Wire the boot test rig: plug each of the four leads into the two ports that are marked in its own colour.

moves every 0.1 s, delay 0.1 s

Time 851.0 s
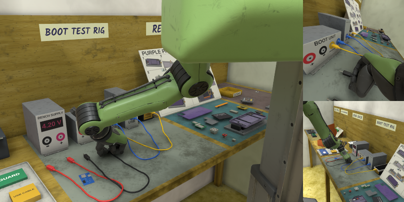C519 R467611432474594524572502569000t518536604i520552606m506543570r490540562e528540407

Rt500505499m500500497r500501497
R500501501
Rm500500497r500501497
R500500501
hold
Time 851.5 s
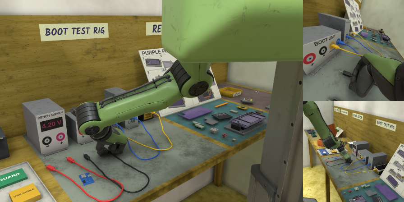C519 R467611432474594524572502569000t518536605i519551606m506543566r490541558e528539407

R500495501501500500500t500506498i501495498m500501498r500501499
R500486500502500500500t500503499i500497499m500501499r500501500
R500476499504499500500t500504499m500501501r500501501
R500469498505499500500
R500469499505499500500t500503499m500500502r500500502
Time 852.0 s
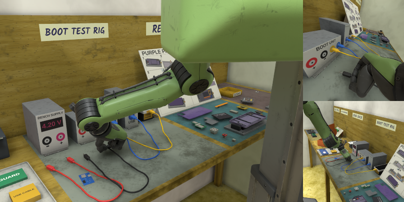C519 R467606432474593526572500569000t518536606i519551607m506544563r490542557e529538409

R500474500504499499500i501496498
R500484500503500499500
R500492500m500500501r500499501
hold
Rm500500501
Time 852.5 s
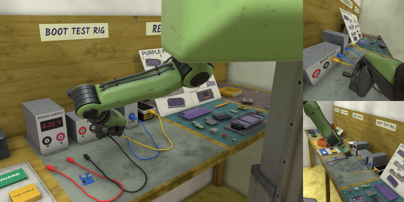C519 R467595432474591532571496570000t518536606i520551608m506544565r490542559e529534413

hold
B498500495
B491500481
B484501465
R504500501 B480501459
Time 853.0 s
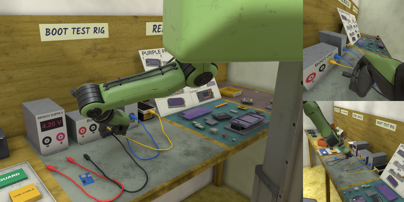C519 R475595436477591533575495566000t518536606i520551608m506544566r490542559e538534414

B483500468
B491500485
R495500499
R494500499
hold
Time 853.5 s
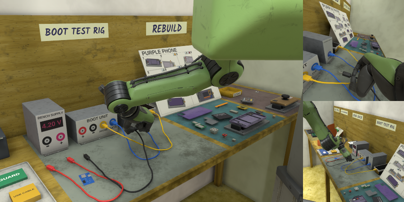C519 R488595440478591534579496562000t518536606i520551608m506544566r490542559e548534415

hold
hold
hold
hold
hold
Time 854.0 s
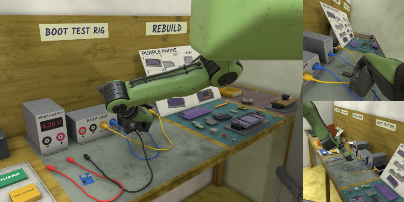C519 R488595440478591535579495561000t518536606i520551608m506544566r490542559e548534414

hold
hold
R491500501499500501500
R479500502498499502500
R468500503498499503500
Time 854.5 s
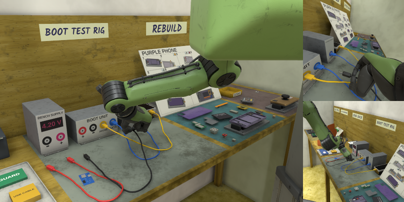C519 R485595440477591534579497561000t518536606i520551608m506544566r490542559e547535414

R462499504497498503500
R460497504497498504500
R462495504497498504500
R469495502498498503500
R478496501498499502500
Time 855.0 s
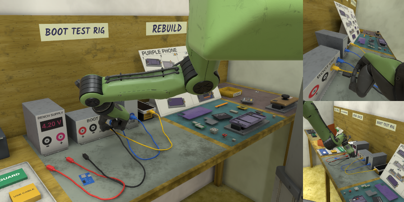C519 R466594442471591528577505564000t518536606i520551608m506544566r490542559e534539412

R489498500
R496499500
hold
hold
hold
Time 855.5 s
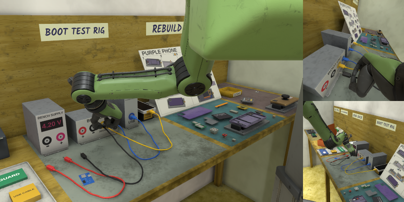C519 R462593442470592527577506564000t518536606i520551608m506544566r490542559e529540411

hold
R499505502500501500500
R497510504499502501500
R495513505499503501500
R495513505499503501500
R496511505499503501500
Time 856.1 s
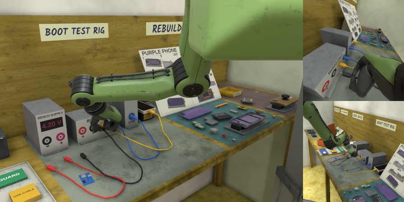C519 R460596443470592526578508562000t518536606i520551608m506544566r490542559e527541410

R496509505499501501500
R496505505
R496502505
R496500505
R496499505
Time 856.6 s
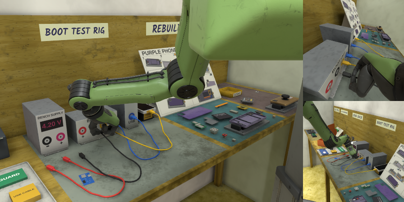C519 R458600446469592526579509560000t518536606i520551608m506544566r490542559e524541409

R497499503
hold
hold
Rt501505498
Rt500503498
Rt500504498
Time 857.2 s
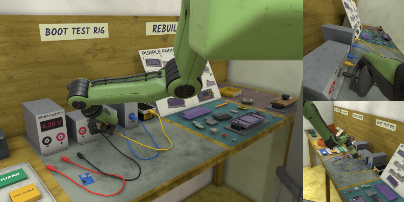C519 R457600447469592526579509560000t517536606i520551608m506544566r490542559e523541409

R499500501t501506497i501494497m500500499r500501499
R497501502t501507497m500500498r500501498
R495501504t501506497m500500497
R493500505t501507497i500493496m500501498r500501498
R491499507t502508496i501492495
R489499508500500501500
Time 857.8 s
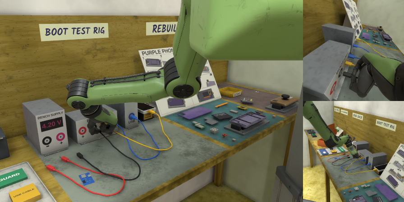C519 R456600448470592526579509560000t516536606i519551608m506544564r490543557e522541409

R489499508m500500499
R488498509
R487499510
R487501508499499501500
R487500508
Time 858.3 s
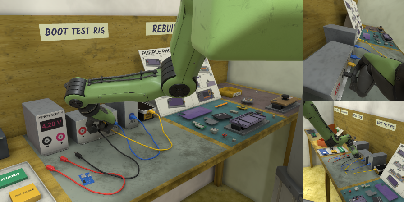C519 R455600449470592526580510560000t516537606i519552608m506545562r490543556e519541409

R488499509500499501500
R489498510
hold
hold
R490499508t503510495i503488493
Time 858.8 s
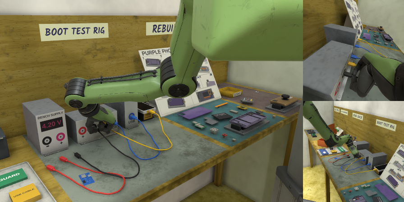C519 R455600449470592526579509560000t516537606i519553608m506545562r490543556e519541409

R491499506
R493499504500500501500
R494499503
R494499502t503508496i502492495m500500502r500499502
Rt502503499i500499498m500499507r500499505
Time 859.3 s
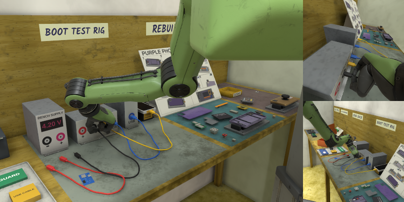C519 R455600449469592526580510560000t516537606i519553608m506545562r490543556e520541409

Rt501499501i499504500m500500508r500496508
Rt501499501i498504500m500500506r500498507
Rt501498501i499504500m500500503r500499505
R497500503t501495501i499506500m500500502
R499500502t502494501i499506500m500500502
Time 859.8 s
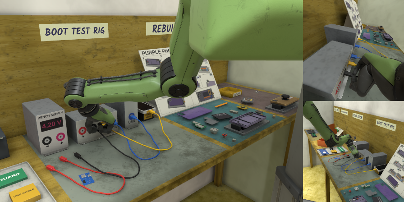C519 R454600449469592526579510560000t517538606i519557608m506544570r490540565e519541409

R501501500t501496500i499506500m500500502
R502502498t500499500i500501500m500500502
hold
hold
Ri500499501m500499501
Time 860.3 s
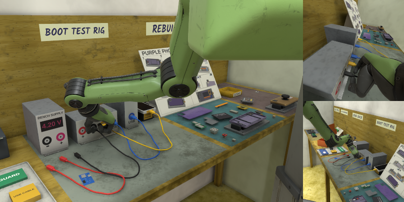C519 R454600449469591526579510560004t518533607i518562607m506544573r490540566e520541409

hold
hold
R501490497501500499500t499497500i499503500
R504481494502500499500i499504500
R517483496504498499500t500498500i500503500
R532491498505496498500i500501500
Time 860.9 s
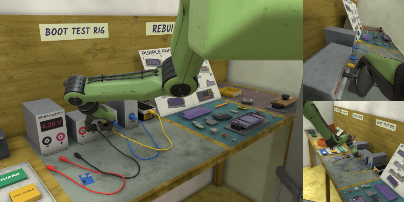C519 R456596448470591528579508561007t517531606i518564608m506543574r490540566e524540411

R545498499506493496500
R551502498505491496500
R549503496504490496500
R542501493502491496500
R532500492501493496500
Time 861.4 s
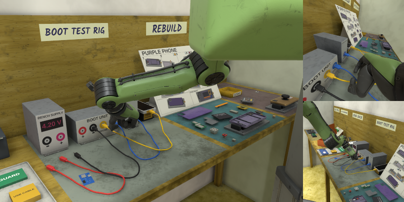C519 R479595447471590531570498572008t518531607i518564608m506543574r490540566e547531419

R523500493500495497500
R512500497
R504500499
R500500499500500500500
hold
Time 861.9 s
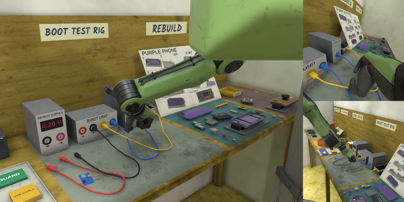C519 R487595445472591530565495576008t518531607i518564608m506543574r490540566e552527420

B500500501
B500500509
B500500524
R499500500 B500500542
B500500557
R498500499 B500500567
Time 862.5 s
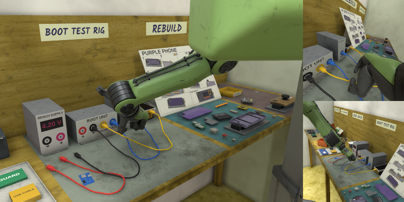C519 R480595441470591528560496580008t518531607i518564608m506543574r490540566e546527420

B500500571
B500500569
B500500563
B500500554
B500500539
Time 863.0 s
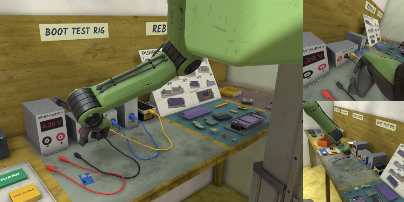C519 R452595421464591520539495592008t518531607i518564608m506543574r490540566e521527417

B500500522
R501500501
R502500501
hold
hold
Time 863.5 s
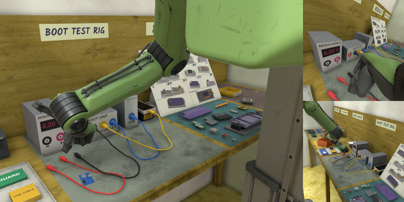C519 R445595413463591517532495595008t518531607i518564608m506543574r490540566e514527415

hold
R496507502499500500500t500501500i500499500
R492515504497500501500t500503499i500497499m500500499
R488522505496499501500t500502500i500497500m500501500
R487525506496499500500t500502499i500498499
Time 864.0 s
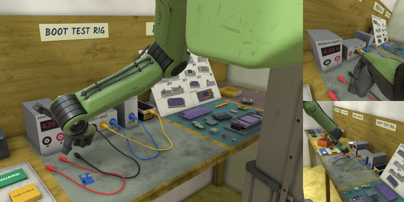C519 R442599414462591515532498595005t518532606i518563608m506543574r490540566e513530412

R490525505497500499500t501504498i501496498m500500498r500500498
R494522504497501498500t500499500i500499500m499500500r500499500
R497517502498501498500t500500499i500497499m500500499r500500499
R499512501499500497500t499498501i499501501m500500502r500500501
R500509501i499503502
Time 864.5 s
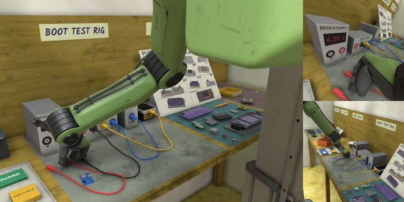C519 R438609416464593511533502595002t518534605i519559606m506543573r490540565e511534408

hold
Rt500504501i500496501
hold
Ri501495500
Rt500502500i501494499
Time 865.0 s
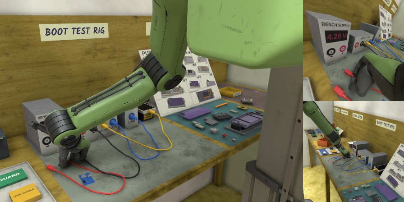C519 R438610416467594511532500595000t517536606i518557609m506543574r490540566e510535406

Rt500502500i501494499
Ri500499500
Rt500500499i500498499m500501500
Rt501503497i501495497m500501498r500500499
Ri501494497m500500497r500500497
